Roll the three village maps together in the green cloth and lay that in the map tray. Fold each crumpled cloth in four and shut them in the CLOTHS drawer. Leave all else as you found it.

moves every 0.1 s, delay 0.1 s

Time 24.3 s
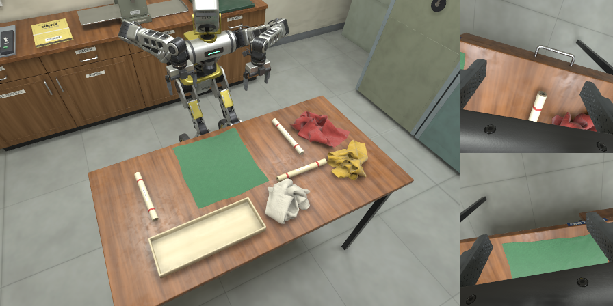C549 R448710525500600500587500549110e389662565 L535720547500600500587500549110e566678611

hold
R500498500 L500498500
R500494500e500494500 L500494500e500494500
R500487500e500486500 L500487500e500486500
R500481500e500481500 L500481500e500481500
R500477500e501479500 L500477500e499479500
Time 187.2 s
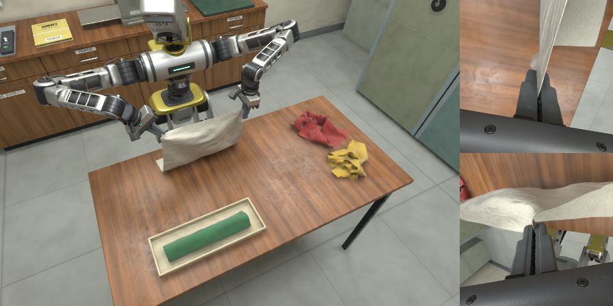C549 R440699440554580525427560466002e344660455 L518711477491600497458499591002e563648539

R508520481 L510520482500500498500
R508519482499500501500 L509519483501500498500
R508519483 L509518483501500498500
R508518483 L508518483500500498500
R507517485499500501500 L507517485
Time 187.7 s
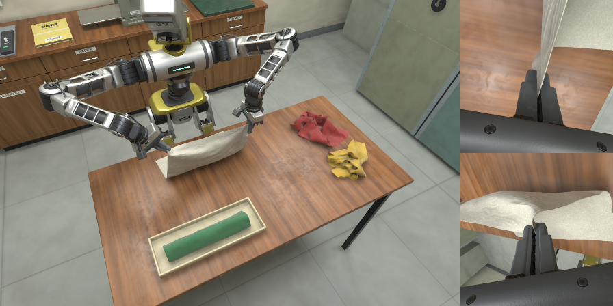C549 R445710430553581525426558466002e351660449 L524722467495600498458499591002e561652529

R506515487 L507515487500500499500
R505512489 L506512489e495502488
R503509491 L504509492500500499500
R502505495 L502504496
R501501499
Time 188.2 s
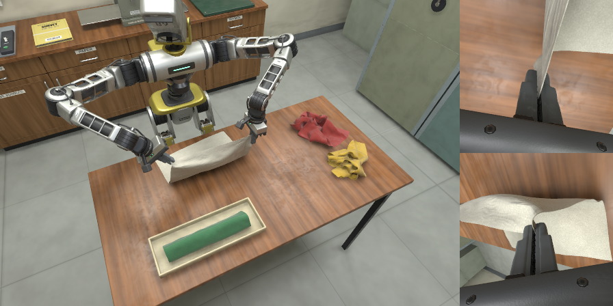C549 R448718423552582524426557465002e356662445 L527729460497600499458500591002e559654523

hold
L500500500
hold
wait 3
R498501501500498501500 L494500506501497499500
R495501503499496502500 L488499512501495499500
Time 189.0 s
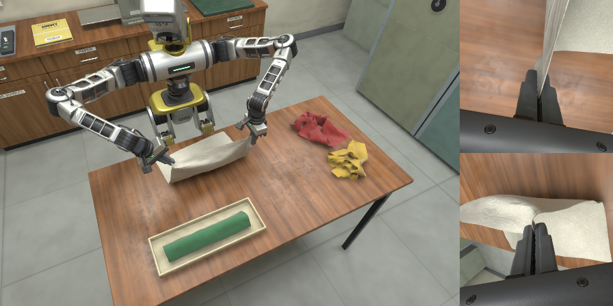C549 R448718423552582524426557465002e357662444 L527730460497600498458500591002e559654523

R494501505499495502500 L483499517501494499500
R493502506499494502500 L482500519501493499500
R492503506499494502500 L482500520501494499500
R492503508499495502500e498496502 L483500520501495499500
R491504511498497503500 L485501520500497499500
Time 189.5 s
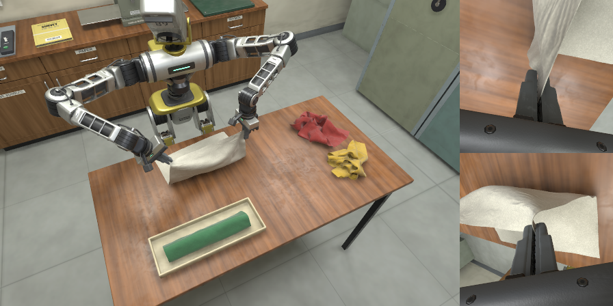C549 R444719425547584527428554457002e356662445 L519730469499600500449500586002e559652524

R490505515498499504500 L487502519499499499500
R487507519498500503500 L488504518
R485509523498500503500 L488506518
R484511525499500503500 L489509518500500500500
R484511526499499503500 L490510518499500500500e499498501
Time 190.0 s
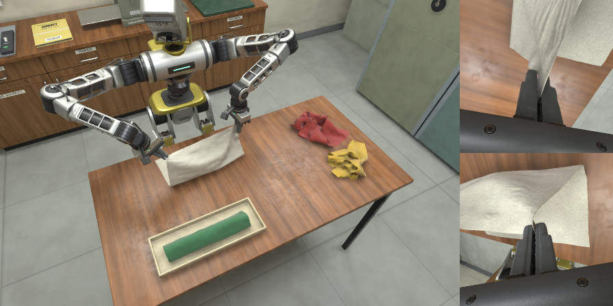C549 R438723435541587525426548453002e350662449 L511731479501600499446501584002e560651526

R485512526499499503500 L490511516e499499499
R485514524498500503500 L490511515499500499500
R487518521498500503500 L490513515
R488521520498500504500 L490516515
R488525519498500504500 L491519515499500500500
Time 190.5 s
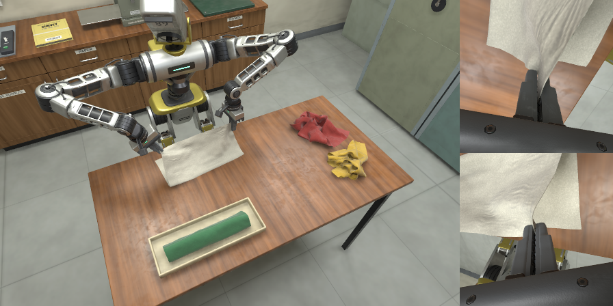C549 R430730448537590523424543452002e342666455 L506738488502600497446503584002e559651525

R488527518498500504500e494514505 L492521514e501516492
R490527515497500504500e496515502 L493520511499500499500e502522492
R492526511497500504500 L494520509499500499500
R495524508498500504500 L496519507
R497523506498500504500 L497517504499500500500e501519495
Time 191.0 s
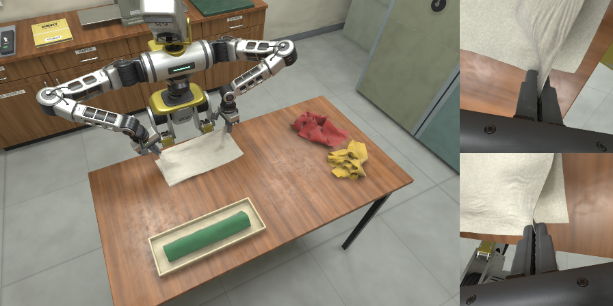C549 R424745457530594518421535450002e339672457 L501749495503600496446505584002e559660520

R497522504497500504500e506508493 L498516503e502523498
R498520503497500504500e506510494 L499516502499500499500e503518498
R498516502498500503500 L499513502
R499512501499500502500 L499509502
R499507501499500501500 L500505501
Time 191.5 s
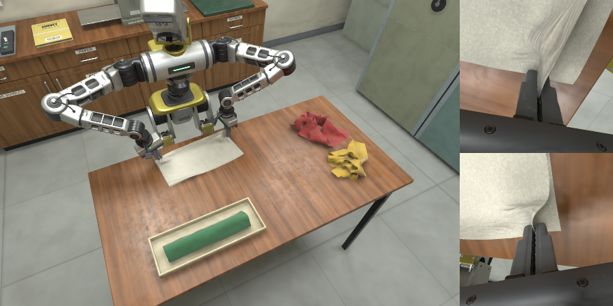C549 R423756459523596514419527449002e343676453 L500757497504600494447507584002e560670518

hold
hold
hold
R500500500500500500511 L500500500500500500518
R499499500500500500523 L499500501500500500538
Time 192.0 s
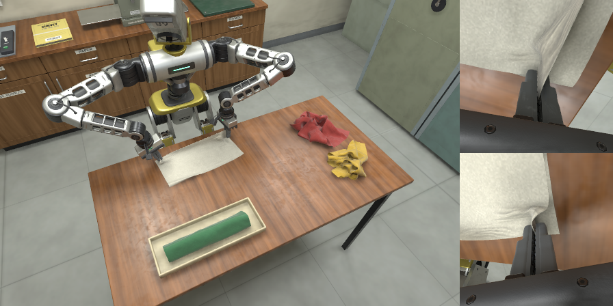C549 R423758460522597514418526448002e344676452 L500759497504600494447507584002e560671518

R499498499 L498500502
R499498499500500500513 L498500502500500500527
R499498499 L498499503
R499497499500500500512 L498499504500500500528
R499496499 L498499503
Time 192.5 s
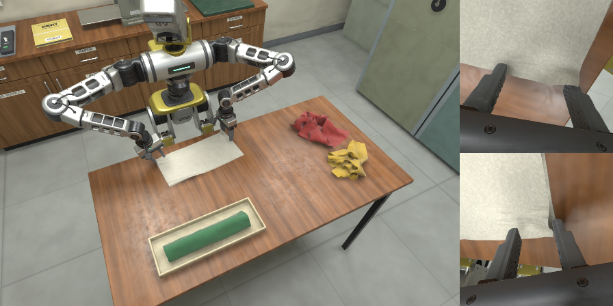C549 R422757459522597514418526448049e343676453 L499759498504600494447507584081e560671517

R499494500500500500505 L499497502
R501489499 L500489500
R503484498500500500505 L501482499
R505481497 L502477498
R506480495 L502476496500500500496
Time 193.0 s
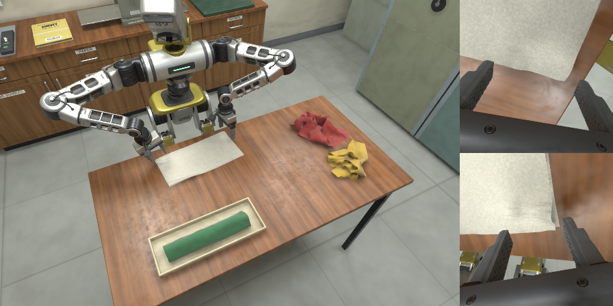C549 R423751459522597514418526448060e342675454 L499753499504600494447507584095e560668518

R507482493500500501500 L501479494500502500500
R508485489499500502504 L500483493501504500496
R510487485498500504500 L499486490501507500500
R511487481497500505500e519487485 L497487487501511501495e495487497
R512488478497500505500e521486485 L496487486502513501500
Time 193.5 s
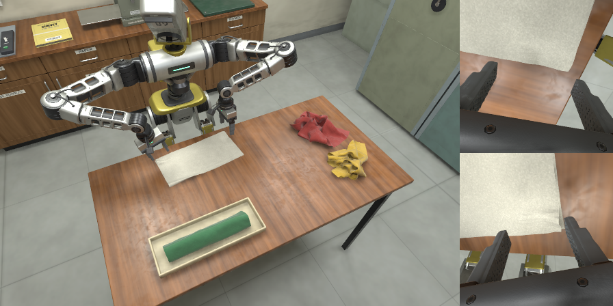C549 R427742453518598511417521448064e346671451 L499742494503600495454506589082e560661521

R512489477496500506503 L495488485502515501496
R512489476496500507500 L495489485502516500500
R512490476496500507500 L495490485502515500496
R511491478496500506500 L494492486502514501500
R510492481496500505503 L495493487501513501496
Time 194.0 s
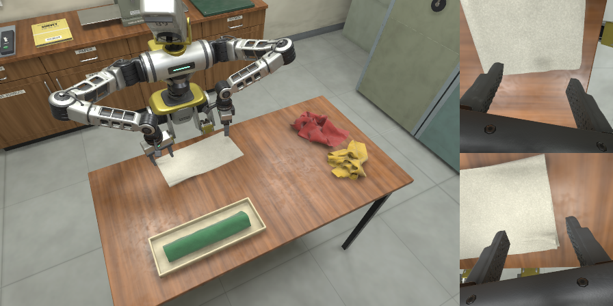C549 R434736440506600504416507447067e359665443 L496736486501600498481502598074e557656517

R508494485497500504500 L496494490501511501500
R506495488497500503500 L497495493501508500500
R503497493498500502500 L498498496501504500500
L499499499500501500500
L500500500
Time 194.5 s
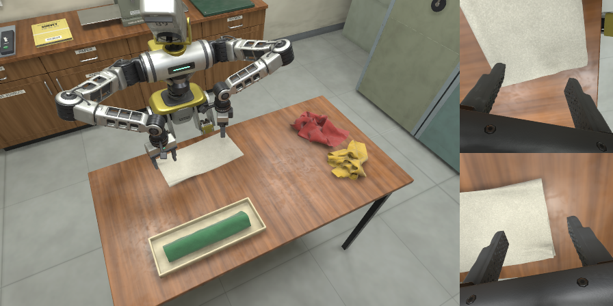C549 R437733433500600500415500447070e367662439 L495734482500600500496500600070e555655514

hold
hold
hold
B500500495
B500500482
B500500469
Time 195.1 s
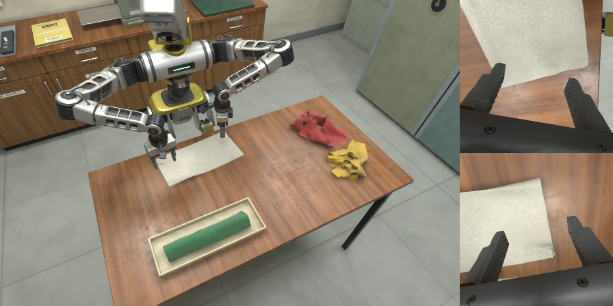C549 R436733433500600500415500448070e366662440 L494734481500600500497500600070e555655514

R499500500 B500500466
B500500476
hold
R501500500
hold
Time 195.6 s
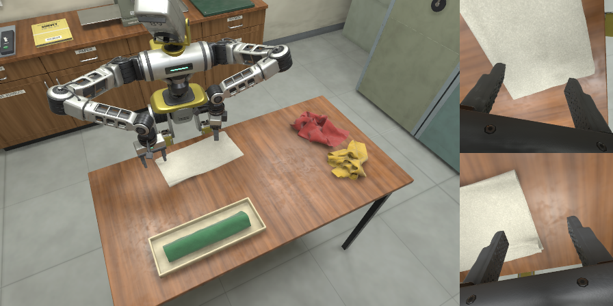C549 R427733434500600500411500455070e357662447 L489734477500600500505500600070e551655503

hold
hold
R502501498500500500497 L494500499500503500496
R503501496 L488501497500506500492
R504502495500499500495 L484501496500507500500
R505503494500499500492 L482501495500508500497
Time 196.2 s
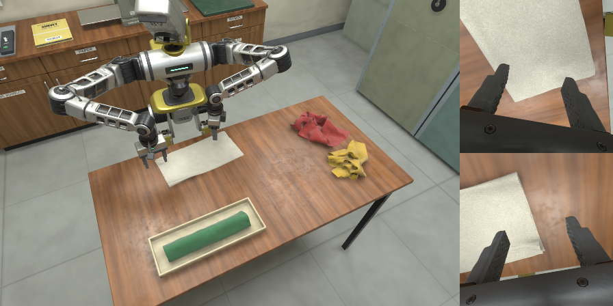C549 R428733433500600500411500455067e358662446 L486734477500600500510500600062e550655501

R506502493500499500500 L481501495500509500500
R506502492500499500496 L479501495500510500496
R506503492500499500500 L477501495500510500500
R506503492500499500497 L476501494500511500496
R506503492500499500500 L476501493500512501500
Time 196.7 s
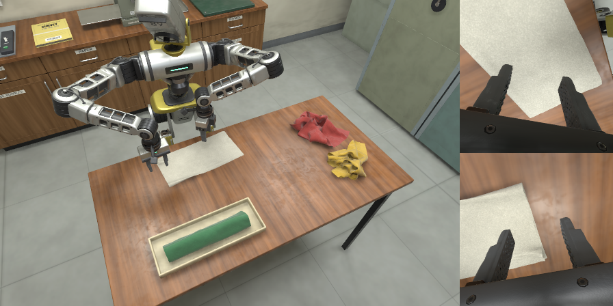C549 R431735429500600500412500453055e362663444 L475734474501600500527500596055e540656492

R506504493500498500496 L475502494500512501496
R506504493 L474502494500511500500e475500485
R506504493500499500496 L474501493500511500497
R505504495 L474502493500512500500
R505504496500499500496 L475503493500512501496
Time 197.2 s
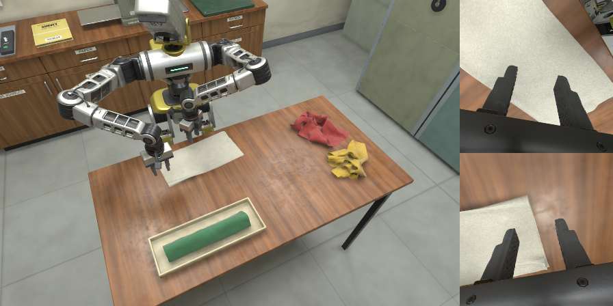C549 R434737425500600500413500451044e367664442 L461735470501600500547499588044e528657484

R504505497 L476502493499511501500
R503505499500499500500 L476503493499510500500
R503506501500499499500 L475505493500510500500
R503508503 L473507492501511500500
R503510505500500499500 L471510491501512499500
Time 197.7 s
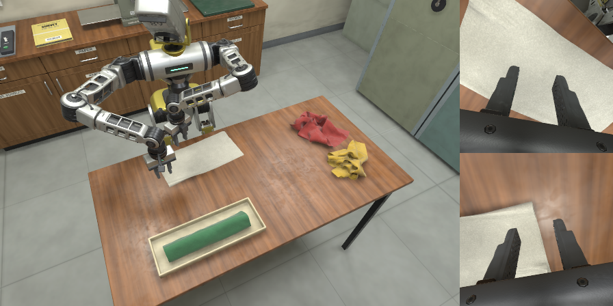C549 R436740424500600500414500449040e369665441 L447737466500600500565499576040e515661478

R504512505501500499497 L470513491500512499497
R504513505 L471516490500511499500
R504513506500500499500 L472517490500511500500
R503514506500500499500 L474518491500510500500
R503514505 L477518493500509500500
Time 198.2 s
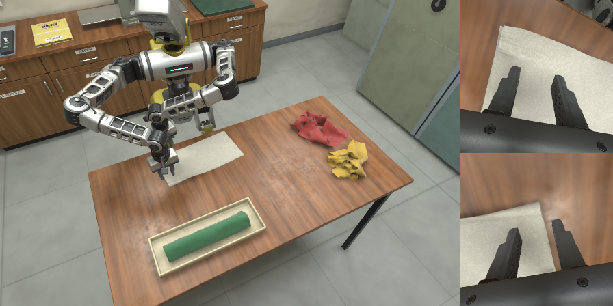C549 R438746427502600501414502449037e370669441 L431745461502600502580497560037e497669475

R502515503500500499500 L483517494500506500500
R501514502 L488516495500504500500
R500514501 L493516497
R500515501 L497515499e498518501
R500515500 L499515499
